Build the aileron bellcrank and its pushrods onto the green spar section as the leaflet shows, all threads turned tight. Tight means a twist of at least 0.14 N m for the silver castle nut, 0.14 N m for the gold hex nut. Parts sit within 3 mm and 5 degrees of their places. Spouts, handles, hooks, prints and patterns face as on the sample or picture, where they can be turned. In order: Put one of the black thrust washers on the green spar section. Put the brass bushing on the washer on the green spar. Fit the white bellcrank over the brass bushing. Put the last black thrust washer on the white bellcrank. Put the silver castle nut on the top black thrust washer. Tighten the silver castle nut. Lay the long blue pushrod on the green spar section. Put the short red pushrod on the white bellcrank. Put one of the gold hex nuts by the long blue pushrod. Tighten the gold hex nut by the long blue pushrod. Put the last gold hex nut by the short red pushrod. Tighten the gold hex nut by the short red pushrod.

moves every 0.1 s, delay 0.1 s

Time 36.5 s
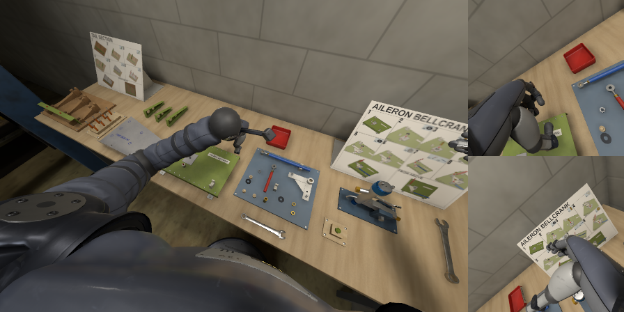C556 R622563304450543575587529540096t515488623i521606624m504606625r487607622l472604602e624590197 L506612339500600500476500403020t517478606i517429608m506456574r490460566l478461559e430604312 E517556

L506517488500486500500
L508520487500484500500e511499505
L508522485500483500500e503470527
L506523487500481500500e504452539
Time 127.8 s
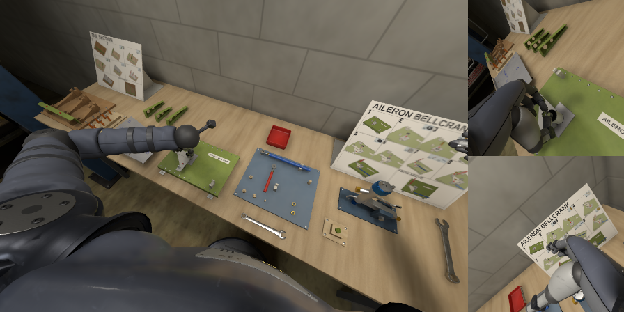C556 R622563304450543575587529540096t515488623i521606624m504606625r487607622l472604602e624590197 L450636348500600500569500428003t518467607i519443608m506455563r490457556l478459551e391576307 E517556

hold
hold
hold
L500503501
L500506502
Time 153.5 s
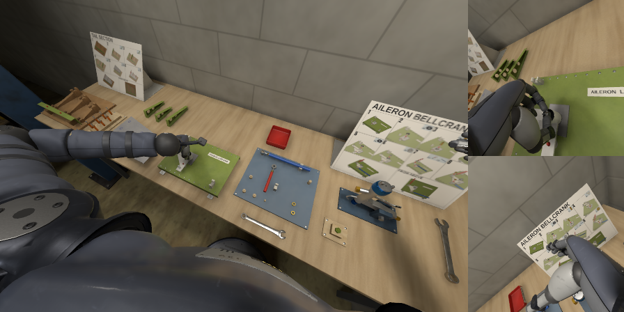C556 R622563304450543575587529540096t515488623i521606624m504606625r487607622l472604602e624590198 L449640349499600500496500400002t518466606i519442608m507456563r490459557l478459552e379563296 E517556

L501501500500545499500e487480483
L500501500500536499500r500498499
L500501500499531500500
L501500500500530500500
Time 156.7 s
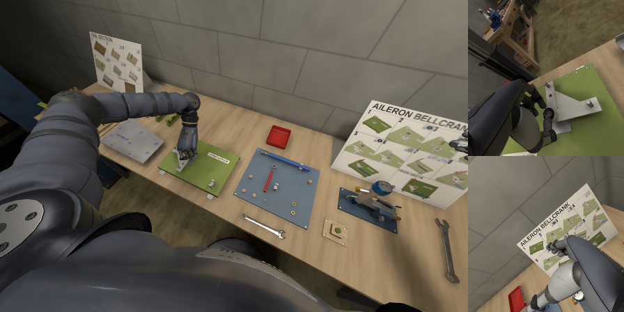C556 R622563304450543575587529540096t515488623i521606624m504606625r487607622l472604602e624590197 L450640348500600500507500600009t518471606i517436608m507457571r490460561l479461556e405562323 E517556

L499500501500450500500m500499503l500500502
L499500501500445500500l500500502e469499478
L500500501500445499500r500499502
L500500500500445499500
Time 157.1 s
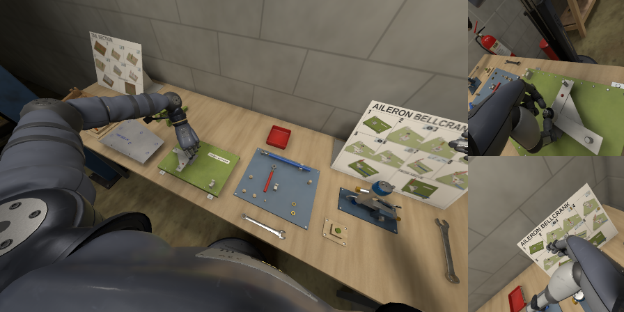C556 R622563304450543575587529540096t515488623i521606624m504606625r487607622l472604602e624590197 L451640349499600500435500576010t518471606i517435608m507456574r490461564l478461559e394562314 E517556

L499500500500445500500e467492468
L499499501501445500500
L499499501501446499500r500500501
L499500499501454499500
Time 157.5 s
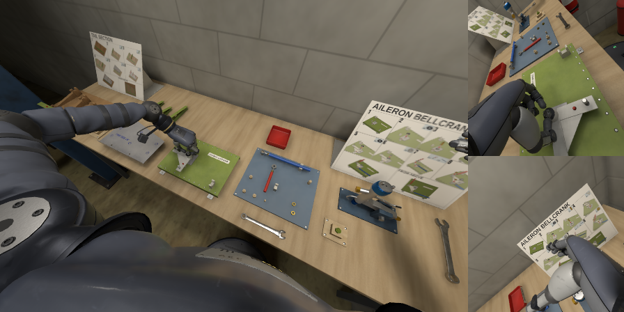C556 R622563304450543575587529540096t515488623i521606624m504606625r487607622l472604602e624590197 L450640349499600499400499506010t518471606i517435608m507456574r490460566l478461559e381558300 E517556

L499500499501463500500
L500500500501467500500
L500500500500469499500
L500499500500472499500
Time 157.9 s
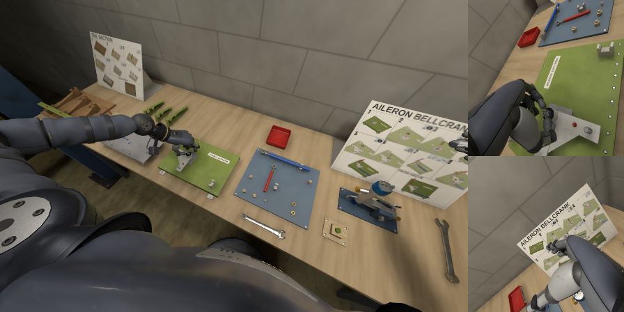C556 R622563304450543575587529540096t515488623i521606624m504606625r487607622l472604602e624590197 L450641349499600500410499455010t518471606i517435608m507456574r490460566l478461559e376556293 E517556

L500499499500474500500
L500500499500475500500
L500500500500473500500
L499500500500470500500
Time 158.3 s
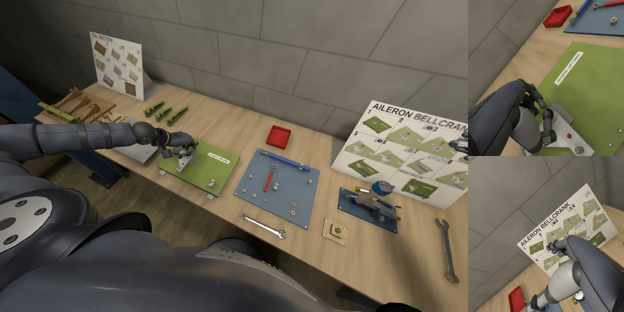C556 R622563304450543575587529540096t515488623i521606624m504606625r487607622l472604602e624590197 L450640349500600499434499425010t518471606i517435608m507456574r490460566l478461559e375556290 E517556

L499500500500468500500e501509500
L499500501501467500500
L500500500500459500500
L500499500500450500500
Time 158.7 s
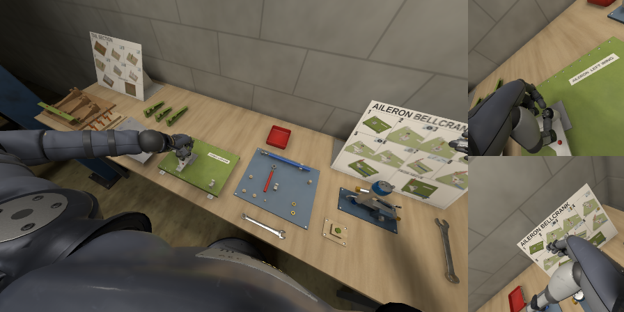C556 R622563304450543575587529540096t515488623i521606624m504606625r487607622l472604602e624590198 L449640349500600499480499402010t518471606i517435608m507456574r490460566l478461559e377561293 E517556

L500500500500446500500
L500500500500446500500e530525533
L500500499500452501500
L500500499500462501500
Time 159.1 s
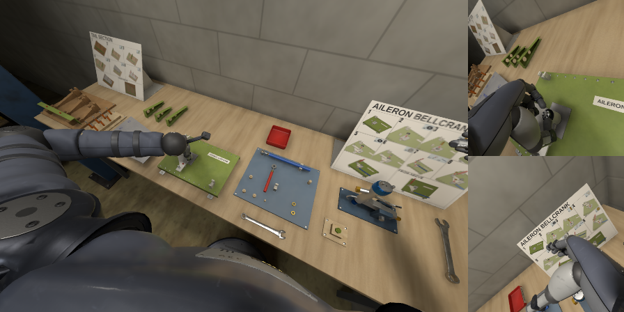C556 R622563304450543575587529540096t515488623i521606624m504606625r487607622l472604602e624590197 L449640349501600500553500415010t518471606i517435608m507456574r490460566l478461559e387570305 E517556

L500500499499478501500
L500500499499492501500
hold
Lt500497500i501504499
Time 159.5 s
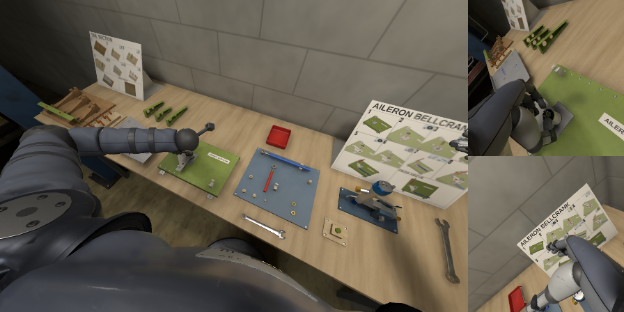C556 R622563304450543575587529540096t515488623i521606624m504606625r487607622l472604602e624590197 L449640348500600500569500428010t518471606i517435608m507456574r490460566l478461559e391573308 E517556

L500501500500500500500t500495500i501506499
hold
Li500505500
Lt500503500i500504500
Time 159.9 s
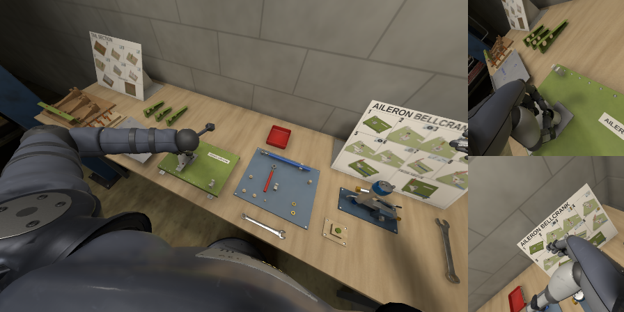C556 R622563304450543575587529540096t515488623i521606624m504606625r487607622l472604602e624590198 L449640348500600500569500428003t517467607i518441608m507456574r490460566l478461559e391573308 E517556

Lt500502500i500501500
L500500500t501497498i501503498m500500498r500499498l501500499
Lt501493497i502506496m500500497r500500497l501500497
Lt501492496i502507496m500500497
Lt500492496i501509495m500500497r500500497
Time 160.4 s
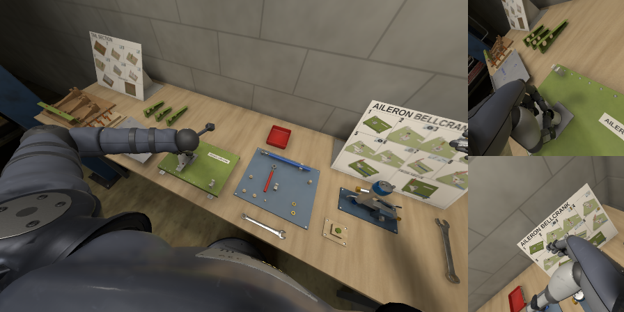C556 R622563304450543575587529540096t515488623i521606624m504606625r487607622l472604602e624590197 L449640348500600500569500428002t518467606i519442607m507456572r490460564l479461557e391573308 E517556

Lt501491496m500500497r500500497l500500498
Lt501493497i501508496m500500497r500500497l500500498
Lt500496498i501506498m500500497r500500497l500499498
L500500500500501500500m500500497r500500497l500499498
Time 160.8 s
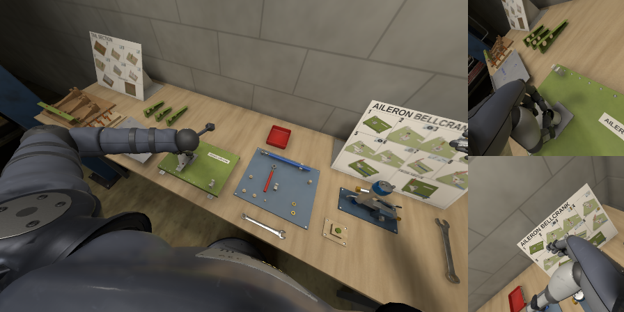C556 R622563304450543575587529540096t515488623i521606624m504606625r487607622l472604602e624590197 L449640348500600500569500428002t518466606i519442607m507456568r490460561l479460555e391573308 E517556

L500500500500512500500t500493497i501508496m500500497l500499498
L500500501500525500500t501492496i502509495m500500497r500499498l500499498
L500501501500538500500t501490495i502511494l500499498
L500501501500547500500m500499498e473475474
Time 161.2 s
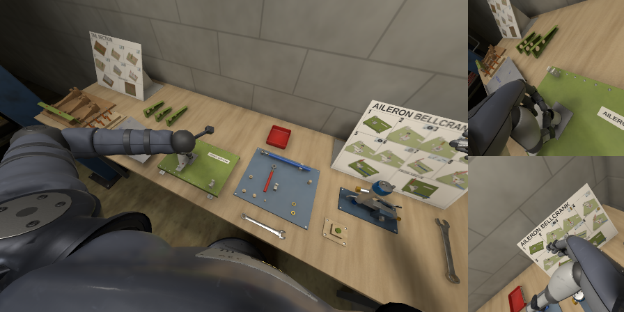C556 R622563304450543575587529540096t515488623i521606624m504606625r487607622l472604602e624590198 L449640349500600500549500413002t518466606i519442608m507456565r491460558l478459552e385569303 E517556

L500501501500551500500t501488493i503513492r499499499
L500501501500551500500t501486492i503514491
L501501501500546500500t500483491i503516490r499499499
L501501500500539500500t499482489i504518488r500499499
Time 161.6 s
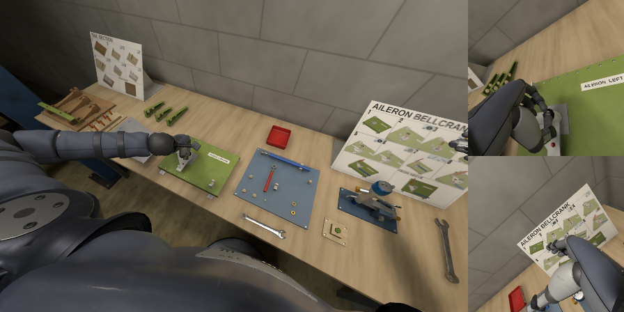C556 R622563304450543575587529540096t515488623i521606624m504606625r487607622l472604602e624590198 L449640349500600500478500402003t521467607i518442608m507455563r490459557l478458551e376560292 E517556

L500501500500536500500t498480488i504519487
L499501501500532499500t499480488i504520486r500498499
L498501502500528499500
L498501502500526500500
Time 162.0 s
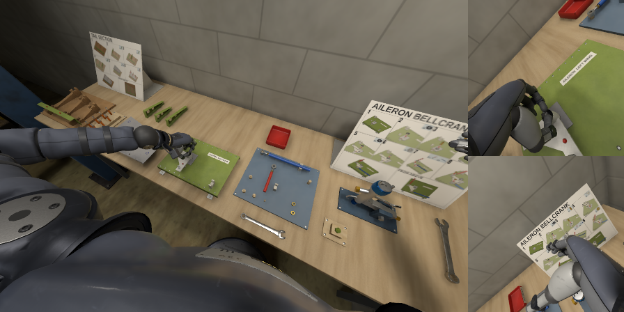C556 R622563304450543575587529540096t515488623i521606624m504606625r487607622l472604602e624590198 L450640349500600500433500426002t521466606i518443608m507455563r490457556l478458551e374557290 E517556

L498501502500526500500
L499501502500527500500e505498510
L498501502500527500500
L496501501499527501500t497490495i504518488
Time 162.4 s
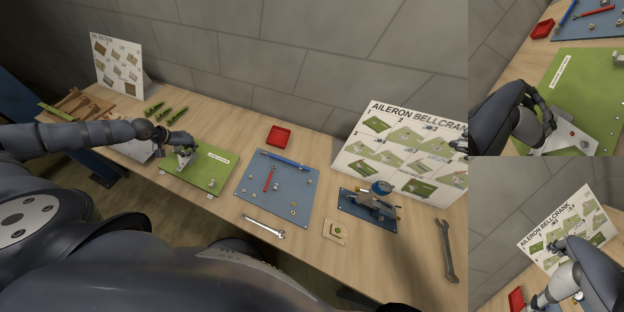C556 R622563304450543575587529540096t515488623i521606624m504606625r487607622l472604602e623590197 L450640349500600501410500457000t524456601i519446607m507455563r490457556l478458551e375557293 E517556

L496502500499532501500i503516491
L496503500499542500500t497489493
L496503499499546499500t497489492i504517490
L495503499499541500500t497489491i504518489
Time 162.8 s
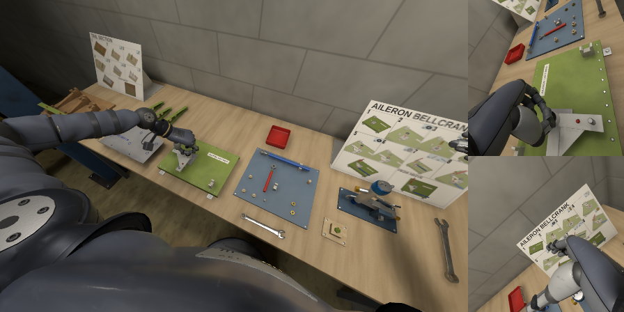C556 R622563304450543575587529540096t515488623i521606624m504606625r487607622l472604602e623590198 L451640349500600501400500509000t524454603i519448606m507455563r490457556l478458551e381560301 E517556

L495503500499532500500t496489492
L494503500499525500500
L494503500499521501500i504518489e513502514
L493503500499519501500e512500513
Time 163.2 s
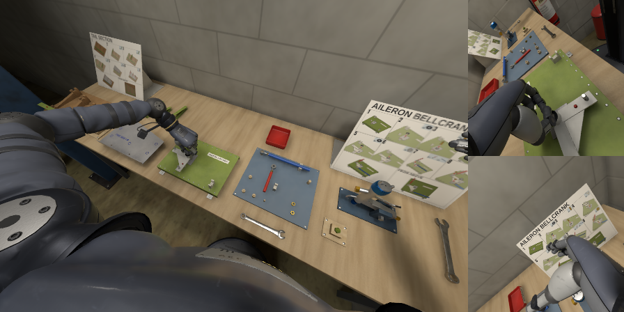C556 R622563304450543575587529540096t515488623i521606624m504606625r487607622l472604602e623590198 L451640349501600501414500552000t525452603i519448606m507455563r490457556l478458551e387563309 E517556

L493503500499519501500
L493503501499519501500t495489492i504519488
L494503502499519500500i504518488
L494503502499519500500
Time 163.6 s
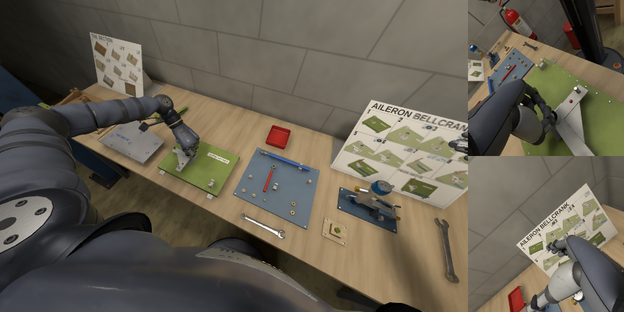C556 R622563304450543575587529540096t515488623i521606624m504606625r487607622l472604602e623590198 L451640349500600501432500573000t526452603i519448607m507455563r490457556l478458551e392564313 E517556

L495503502499519501500t495489491i504519487
L495503503499519501500
L495503503499515501500
L495503503500508500500
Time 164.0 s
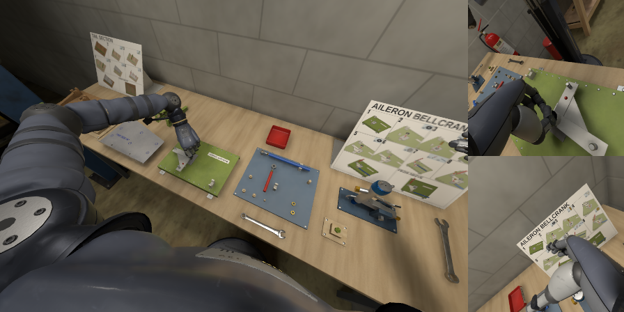C556 R622563304450543575587529540096t515488623i521606624m504606625r487607622l472604602e623590198 L451640348500600500455500589000t526452603i519448607m507455563r490457556l478458551e397565317 E517556

hold
hold
L495503504
Lt497491492i504517488r500501500
Lt496502498i502507495m500500502r500501502l500500502
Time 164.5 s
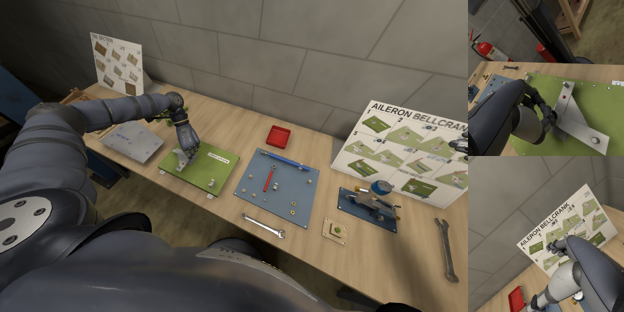C556 R622563304450543575587529540096t515488623i521606624m504606625r487607622l472604602e624590198 L451640348501600501459500591000t526452603i519448607m507455563r490457556l478458551e397565317 E517556

Lt494514504i499492500m500501507r500501505l501503505
Lt492520504i498486501m500503509r500502506l501502508
Lt492518504m500501508r500501504
Lt492521506m499500505
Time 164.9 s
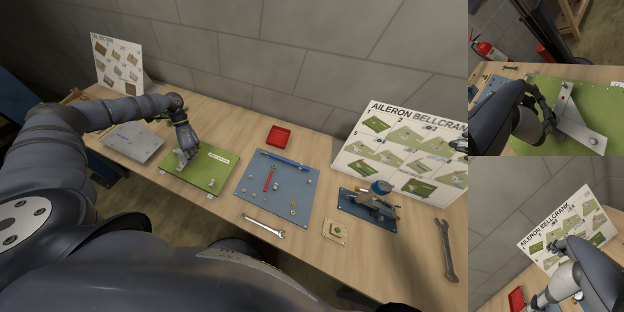C556 R622563304450543575587529540096t515488623i521606624m504606625r487607622l472604602e624590198 L451640348500600500458500591000t523456600i519436607m507458572r490459562l479461558e397565317 E517556

Lt491522507i498497500r500500502
Lt491524507i499499500
Lt492517503r500500502
L500499499499500501500t500499500r500500502
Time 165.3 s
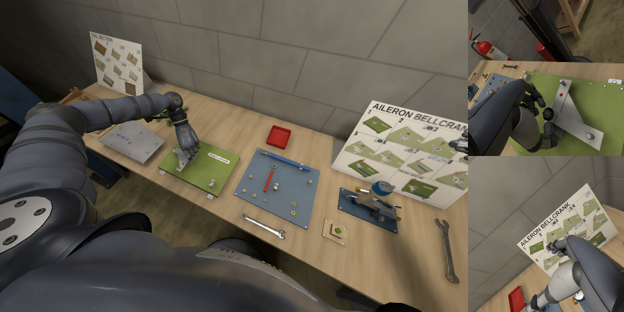C556 R622563304450543575587529540096t515488623i521606624m504606625r487607622l472604602e624590197 L451641348500600500458500591021t514481607i517433608m506457574r490459564l479460559e398565316 E517556

L500496498t503493499
L500492499
L502489501t502495499r500501501
L507488503
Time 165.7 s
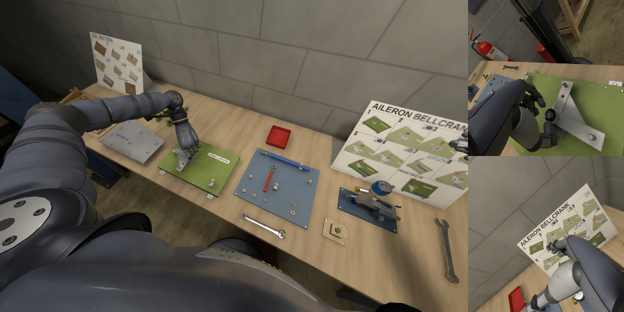C556 R622563304450543575587529540096t515488623i521606624m504606625r487607622l472604602e624590198 L451638349500600500458500591014t517474607i517433608m506457574r490459565l479460559e397564317 E517556

L512489506
L517490508e512495510
L518492508
L514495506
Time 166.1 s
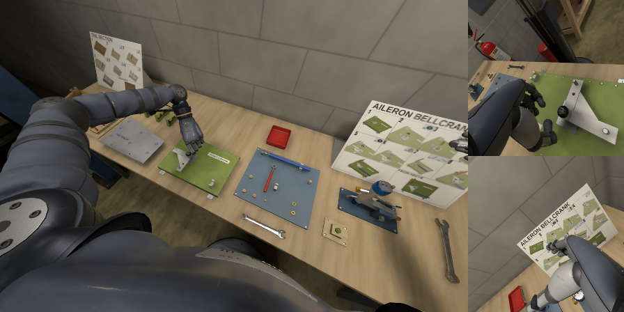C556 R622563304450543575587529540096t515488623i521606624m504606625r487607622l472604602e624590198 L457633352500600500458500591012t517473606i517433608m506457574r490460566l479460559e402562320 E517556

L509497504
hold
hold
hold
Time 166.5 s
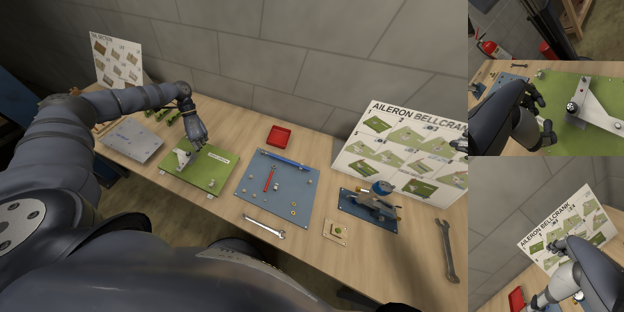C556 R622563304450543575587529540096t515488623i521606624m504606625r487607622l472604602e624590197 L459632353500600500458500591012t517473606i517433608m506457574r490460566l479460559e404562322 E517556

hold
L500500500500497500500t500502500i500501500
L498501499500494500500t500499499i500504499m500500499r500500499l500500499
L496501498500490500500t500499500i500501500m501500500r500499500l500501500
L495501498500486500500t500498499i500503499r500500499
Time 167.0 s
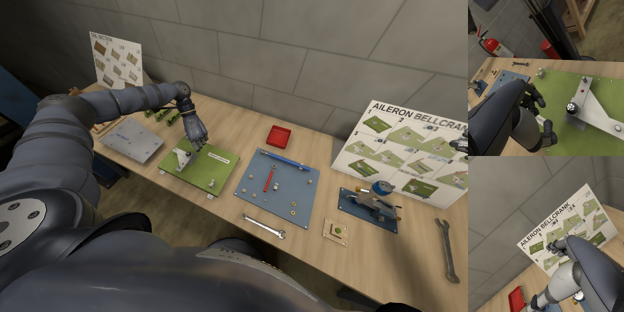C556 R622563304450543575587529540096t515488623i521606624m504606625r487607622l472604602e624590197 L459633352500600500453500588012t517473606i518435607m506457573r490460566l479460559e401562320 E517556

L495501498500483500500t501494498i501506497m500500498r500500498l500500498
L494502498500482500500t501499500i500499500m500500501r500500501l500500501
L494501498500481499500r500500501l500500501
L494501497500481499500i499496502
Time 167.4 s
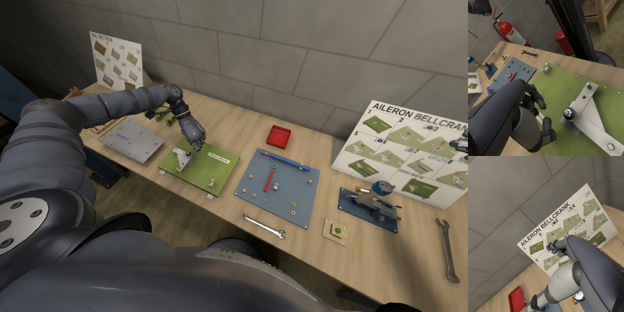C556 R622563304450543575587529540096t515488623i521606624m504606625r487607622l472604602e624590197 L457633352499600500432500573007t518469605i518437606m506457573r490460565l478461559e394562315 E517556

L494502497500481500500
L494501498500481500500e484494485
L494501498500481500500e485493486
L494501498500482500500
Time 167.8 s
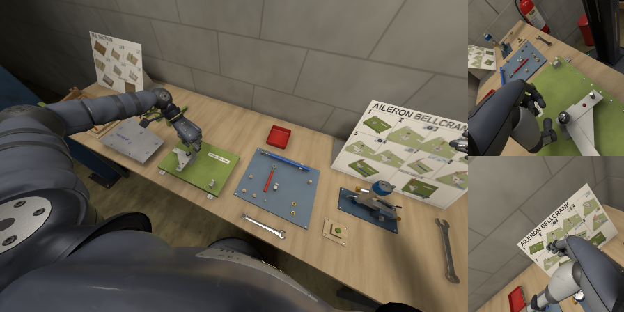C556 R622563304450543575587529540096t515488623i521606624m504606625r487607622l472604602e624590197 L454634351500600500414500551010t518471606i517435608m507457574r490460566l478461560e388561308 E517556

L494501498500482500500
L494501497500482500500
L495502497501485500500
L496503498501489500500
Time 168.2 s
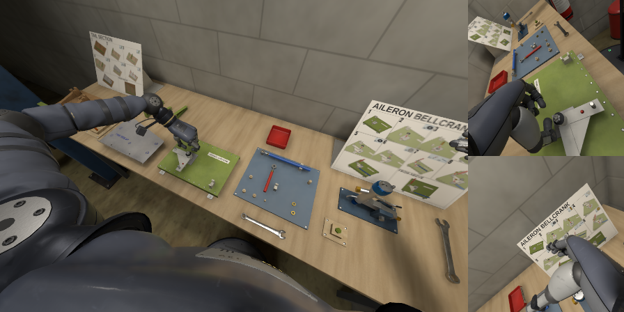C556 R622563304450543575587529540096t515488623i521606624m504606625r487607622l472604602e624590197 L452634350500600500404500526010t518471606i517435608m507457574r490460566l478461560e382559302 E517556

L496507498500494500500
L497512499
L498513500
L499511500
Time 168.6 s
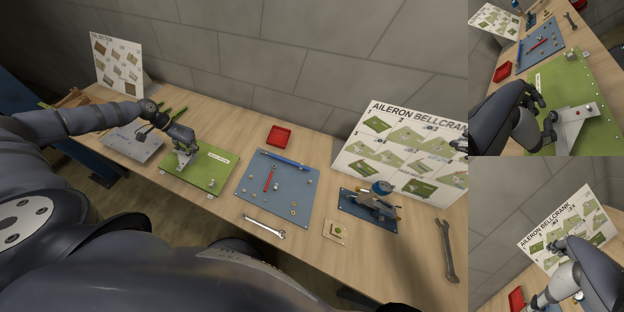C556 R622563304450543575587529540096t515488623i521606624m504606625r487607622l472604602e624590198 L450638349500600500402500519010t518471606i517435608m507457574r490460566l478461560e382560301 E517556

L500506500
hold
hold
Lt500496501i501504500
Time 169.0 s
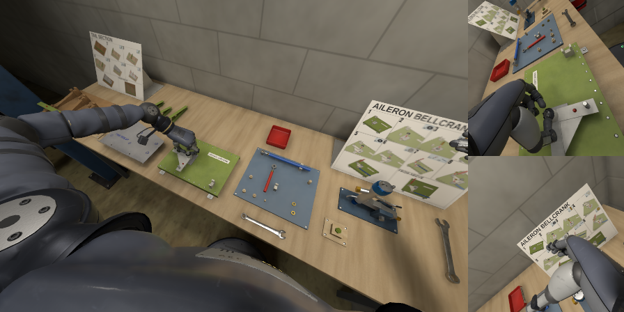C556 R622563304450543575587529540096t515488623i521606624m504606625r487607622l472604602e624590198 L450640349500600500402500519010t518471606i517435608m507457574r490460566l478461560e382560301 E517556

Li501505500
Li501505500
Lt499498500i500505500
Lt499503500i500505500
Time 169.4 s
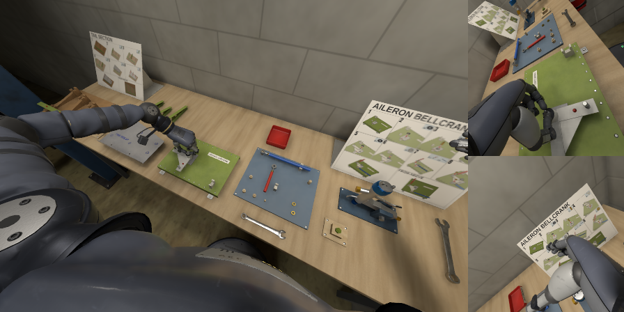C556 R622563304450543575587529540096t515488623i521606624m504606625r487607622l472604602e624590197 L450640349500600500402500519004t518467607i518440608m507457574r490460566l478461560e382560301 E517556

Li500505500
Lt500501499i500501499
Lt501492496i501506495m500500498r500500499l501500499
Lt502484492i503513491m500500497r500500497l501500497
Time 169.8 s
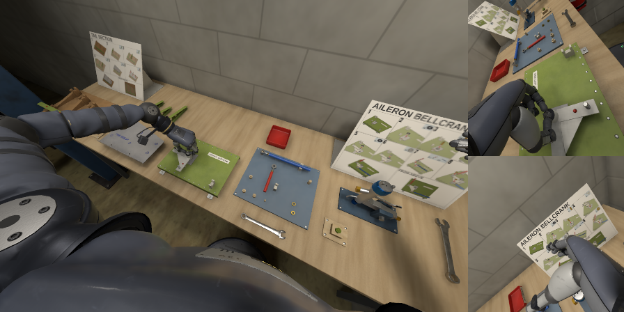C556 R622563304450543575587529540096t515488623i521606624m504606625r487607622l472604602e624590197 L450640349500600500402500519003t517468606i519443607m507457574r490460566l479461560e382560301 E517556

Lt503480490i504517489m500500497
Lt502482490m500500497r500500497l501500497
Lt502481490i504519488m500500497r500500497l501499497
Lt502481489i504519487m500500497
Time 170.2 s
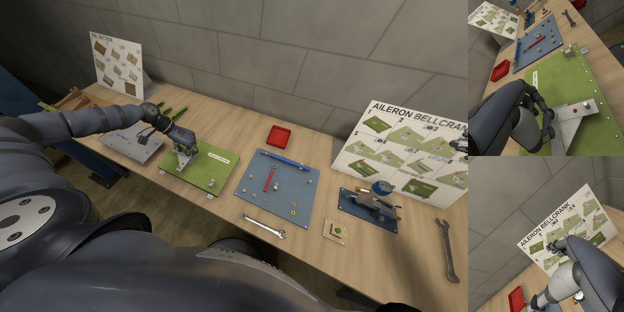C556 R622563304450543575587529540096t515488623i521606624m504606625r487607622l472604602e624590198 L450640349500600500402500519001t517466606i518443608m507457570r490460562l479461556e382560301 E517556

Lm500500497r500500497l500500498
Lm500500497r500500497l500500498
L499502499500501500500
L500501499500506500500m500500497r500499498l500499498
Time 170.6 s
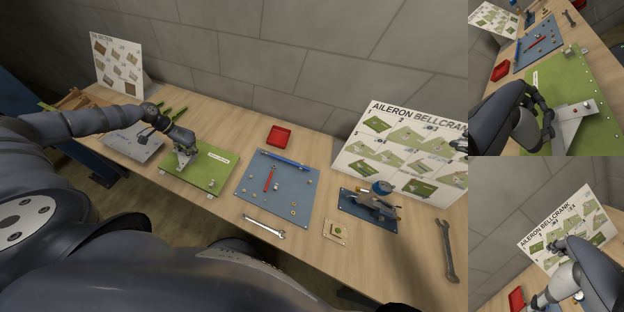C556 R622563304450543575587529540096t515488623i521606624m504606625r487607622l472604602e624590198 L450640349500600500402500519001t518466606i519443608m507457567r491460559l479460553e382560301 E517556

L500501499500512500500
L500502499499515500500
L500502499500516500500m500499498r499499499l500499499
L500502499500516500500
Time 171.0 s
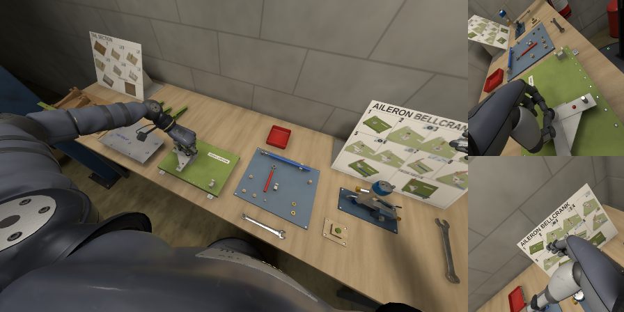C556 R622563304450543575587529540096t515488623i521606624m504606625r487607622l472604602e624590197 L450640349500600500407500538001t519466606i519443608m507456564r490459557l479459552e385562305 E517556

L500502499500516500500e510501511
L500502499500516500500m500499499r500499499l500499499
L500502499500515500500
L499502499500510500500
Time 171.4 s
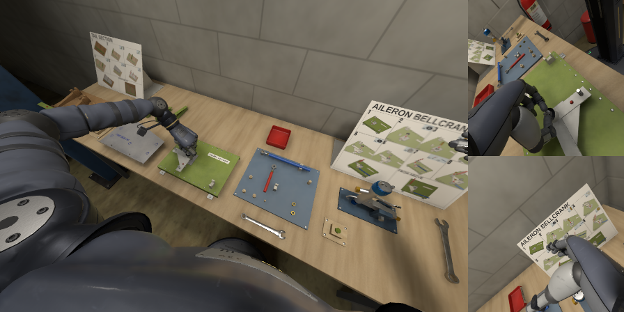C556 R622563304450543575587529540096t515488623i521606624m504606625r487607622l472604602e624590197 L451640349500600500418500557003t520467607i518443608m507455562r490458556l478458551e388563309 E517556

hold
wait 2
Lt499490495i502511494
Lt500501500i500501500
L499501499t500502500i500499500
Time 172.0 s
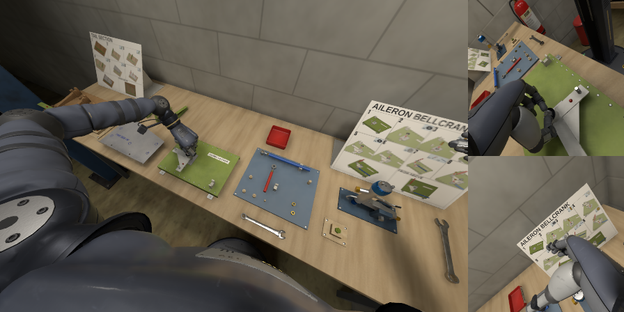C556 R622563304450543575587529540096t515488623i521606624m504606625r487607622l472604602e624590197 L451640349500600500420500560003t520467607i518443608m507455562r490458556l478458551e389563309 E517556

Lt500503501i500497500
Lt500504502i499496500
Lt499507500i499491499m500501503r500501502l500501501
L500500500t499503499m500501506r500503503l501503503
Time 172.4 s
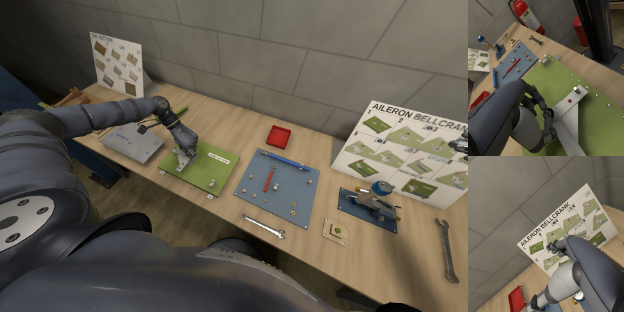C556 R622563304450543575587529540096t515488623i521606624m504606625r487607622l472604602e624590197 L450640349500600500420500560008t520471608i518439608m507455562r490458556l478458551e389563309 E517556

Lt498501498i499495499m500500507r500501506l500501504
Li500499500m500500506r500501504l500501503
Lm499500506r500500503l500501506
Lr500500502
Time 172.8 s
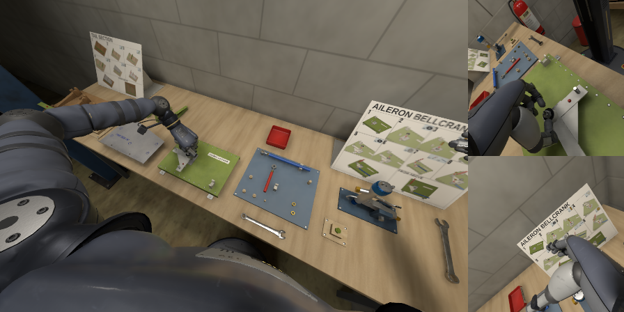C556 R622563304450543575587529540096t515488623i521606624m504606625r487607622l472604602e624590197 L450640349500600500420500560013t518473606i517433608m507456570r490460562l478460555e389563309 E517556

Lr500500502
L500497500m500500501r500500502
L500492500r500500502l501500501
L502489502r500500502
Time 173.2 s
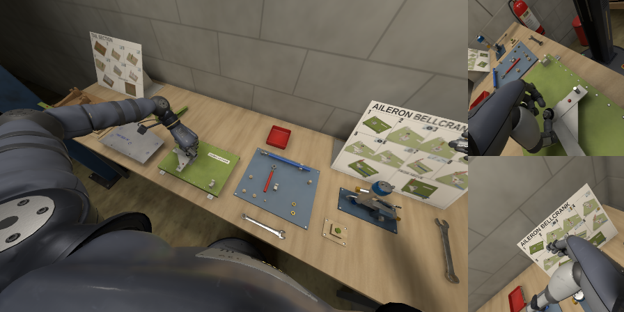C556 R622563304450543575587529540096t515488623i521606624m504606625r487607622l472604602e624590197 L450640349500600500420500560013t518473606i517433608m506456574r490460564l478461559e389563309 E517556

L505488506m500500501
L509489512
L512491516
L512493515
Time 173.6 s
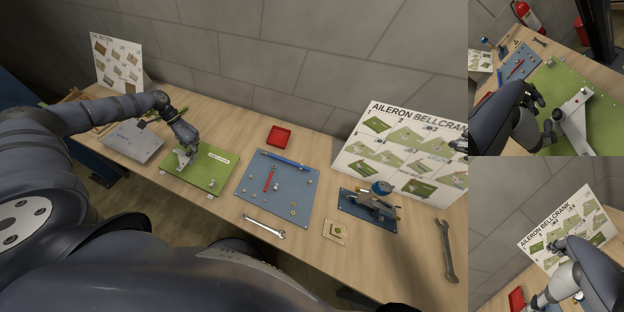C556 R622563304450543575587529540096t515488623i521606624m504606625r487607622l472604602e624590197 L453635352500600500420500560013t518473606i517433608m506456574r490460566l479461560e392562312 E517556

L509495511
L505497507
L502498503
hold
